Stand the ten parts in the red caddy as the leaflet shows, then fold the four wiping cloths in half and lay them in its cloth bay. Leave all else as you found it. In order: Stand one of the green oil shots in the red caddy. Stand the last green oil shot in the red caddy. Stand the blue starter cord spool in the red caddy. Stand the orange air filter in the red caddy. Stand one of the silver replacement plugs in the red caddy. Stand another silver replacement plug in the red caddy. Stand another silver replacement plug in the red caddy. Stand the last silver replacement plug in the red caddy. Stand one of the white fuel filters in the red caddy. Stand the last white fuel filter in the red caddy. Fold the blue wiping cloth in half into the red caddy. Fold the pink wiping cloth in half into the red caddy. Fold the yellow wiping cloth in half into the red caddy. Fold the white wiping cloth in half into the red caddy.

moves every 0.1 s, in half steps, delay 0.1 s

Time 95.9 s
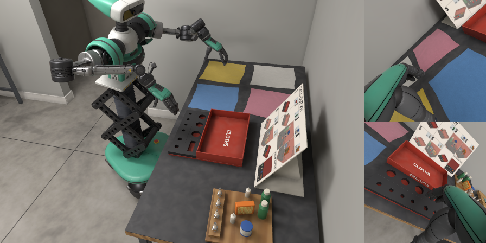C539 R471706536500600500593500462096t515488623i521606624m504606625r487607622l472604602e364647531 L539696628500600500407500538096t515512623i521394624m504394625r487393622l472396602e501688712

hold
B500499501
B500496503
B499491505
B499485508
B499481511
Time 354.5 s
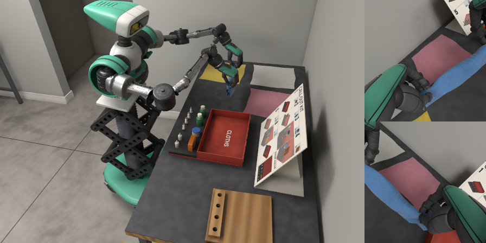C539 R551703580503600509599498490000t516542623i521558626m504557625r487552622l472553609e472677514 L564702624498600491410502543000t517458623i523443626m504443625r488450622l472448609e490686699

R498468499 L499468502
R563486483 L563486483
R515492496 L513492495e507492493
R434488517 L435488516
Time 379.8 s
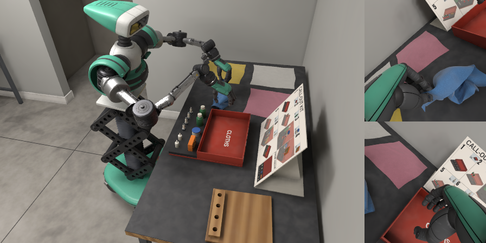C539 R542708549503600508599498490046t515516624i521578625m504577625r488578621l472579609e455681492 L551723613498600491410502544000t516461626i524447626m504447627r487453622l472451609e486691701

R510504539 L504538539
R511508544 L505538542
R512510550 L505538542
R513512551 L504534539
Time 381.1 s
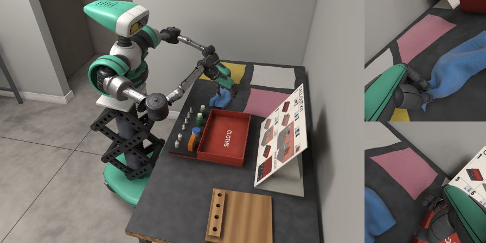C539 R548712567503600508599498490046t515516624i521578625m504577625r488578621l472579609e465682503 L552737629498600491410502544000t516460626i523446626m504447627r487453622l472451609e477688710

Lt500499497i498495499m500493498r500487500l498486501
Lt499514499i499484500m500487499r500484500l500480500
Lt499517499i499485499m500485499r500482500l501485499
Lt499517500i499488499r500488500
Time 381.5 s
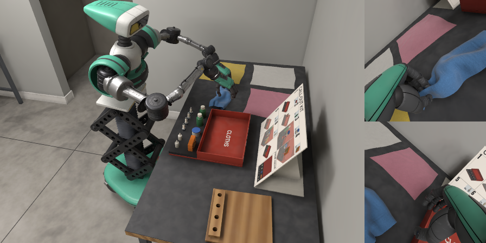C539 R548712567503600509599498490046t515516624i521578625m504577625r488578621l472579609e465682503 L552737629498600491410502544020t515469624i521433626m504435625r487437622l471433610e477688710

Lt500507500i500497499m500495500l501495499
Lm500499500
Lt500502500i500498500m500498500r500497500l500494500
L500496500t500507500i500493500m500493500r500492500l500491500
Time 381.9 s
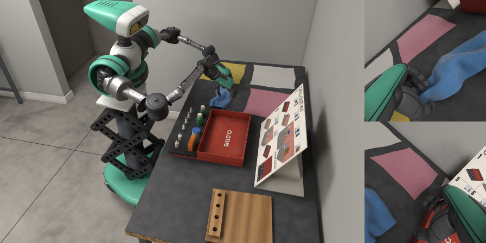C539 R548712567503600508599498490046t515516624i521578625m504577625r488578621l472579609e465682503 L552737629498600491410502544032t515477624i521430625m504430625r487430622l472428609e477688710

L500490500
L499480502
L500470503
L501460506
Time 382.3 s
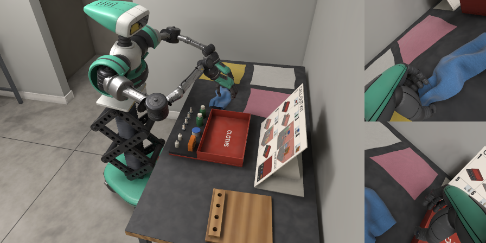C539 R548712567503600508599498490046t515516624i521578625m504577625r488578621l472579609e465682503 L552733629498600491410502544045t515483624i521423625m504423625r487422622l472420609e477687710

L502454511
L505450518
L507452525
L509454529
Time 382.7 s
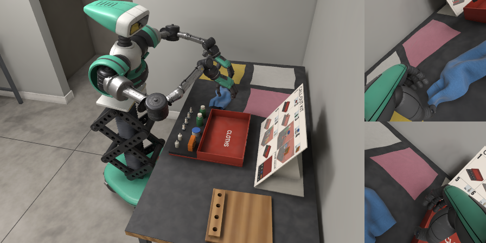C539 R548712567503600509599498490046t515516624i521578625m504577625r488578621l472579609e465682503 L553723633498600491410502544046t515484624i521423625m504423625r487422622l472420609e476683712

L508460530
L508466527
L505474521
L504482515
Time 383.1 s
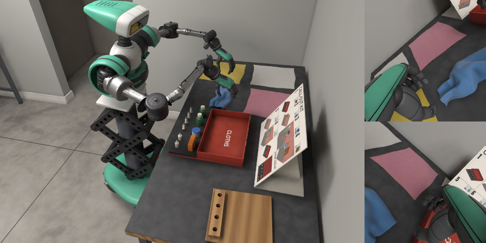C539 R548712567503600509599498490046t515516624i521578625m504577625r488578621l472579609e465682503 L555716638498600491410502544046t515484624i521423625m504423625r487422622l472420609e475680713

L503488510
hold
hold
hold
R496500502t500506500i500494500m500495500r500495500l501495500 L500500497t500495500i500504500m500505500r500505500l500506500
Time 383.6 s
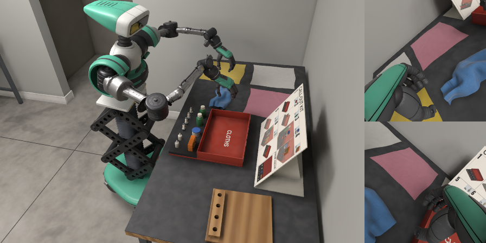C539 R548712567503600508599498490046t515516624i521578625m504577625r488578621l472579609e465682503 L555715640498600491410502544046t515484624i521423625m504423625r487422622l472420609e474680714

R493502507i500490500 L500504497i500510500m500510500
R487506515500502500500i500495500m500495500r500495500l500495500 L498508496500498500500t500495500m500505500r500506500l500506500
R481508523500504500500t500504500i500495500m500495500r500495500l500495500 L497512493500496500500t500496500i500504500m500505500r500506500l500505500
R475510532498506499500m500495500r500495500l500495500 L497516490500494500500t500497500i500502500
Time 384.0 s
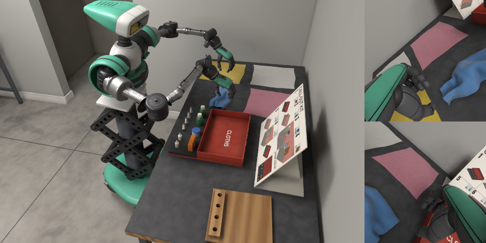C539 R545713570503600509599498488034t515522624i521570625m504571625r488572621l472573609e466683504 L555716639498600491409502542032t515478624i521432625m504430625r487429622l472427609e475680713

R469514537500506500500t500503500 L495520489502492501500t500497500
R466518542500506500500t500501500m499500500 L495526489502492501500t500501500i500499500m500499500
R465522544500506500500t500506499i500496499m500499499 L495530489500492500500t501493499i500503500m500502500
R466528542500506500500t500501500i500499500m500499500 L495532489500494500500t500499500i500500501m500501500
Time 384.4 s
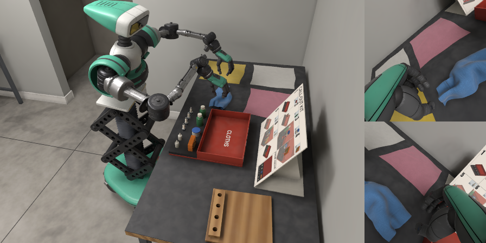C539 R537718580504600508599497483025t515526624i521566625m504568625r488568621l473570609e467685507 L554723636498600492407501536026t515474624i521433625m504432625r487432622l472430609e475682713

R470536535500506500500t500503500i500498500 L495532489t500494499i500502500
R476544527t501510498i500495499m500497500 L497530490t501487497i499507498m500504499
R482546519t500500501i500501500m500500501e500516510 L499526494t500501501i500499500m500499500
R489540512m500501500 L500520497m500499500
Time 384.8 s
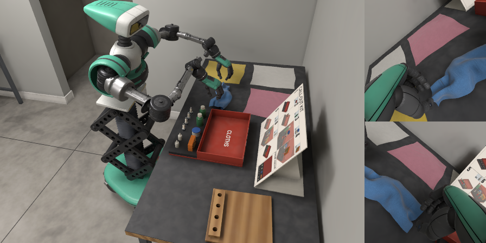C539 R533726585504600508598498481017t516532623i521563625m504566625r488568621l473570609e467689510 L554728635498600492407501536015t516466623i521437624m504435625r487432622l472430609e476684712

R493532507t499494501 L500516497
R495524504 L498510499
R496514502i500501500 L498506499t500501500
hold
